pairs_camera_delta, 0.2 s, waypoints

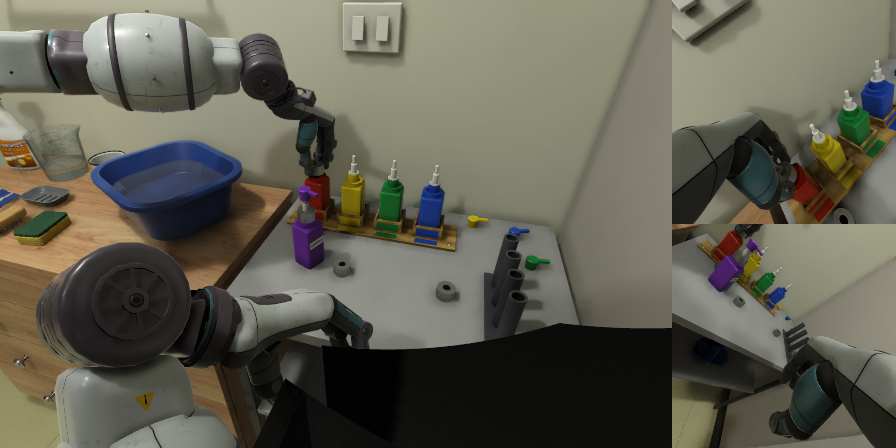R -12 186 429, 36 85 38, 68 -52 52, 50, tips 22 23 154, 30 93 155, 6 93 154. L -45 -134 844, 1 83 56, -55 47 -69, 23, tips 20 -35 153, 30 -81 155, 6 -77 154. Base. Camera 1306, -2 -82 -57

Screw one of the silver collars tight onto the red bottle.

R: position x=+0 y=+0 z=+0 grip=+1 thumb thumb_x=+0 thumb_y=+0 thumb_z=+0 index index_x=+0 index_y=-1 index_z=+0 middle middle_x=+0 middle_y=+0 middle_z=+0 | L: position x=+1 y=+0 z=-2 rotation rx=+0.1 ry=+14.6 rz=+9.4 grip=-15 thumb thumb_x=+3 thumb_y=-18 thumb_z=-5 index index_x=-1 index_y=+13 index_z=-4 middle middle_x=+0 middle_y=+4 middle_z=-2 | base forward=+0 left=+0 turn_left=+0.0
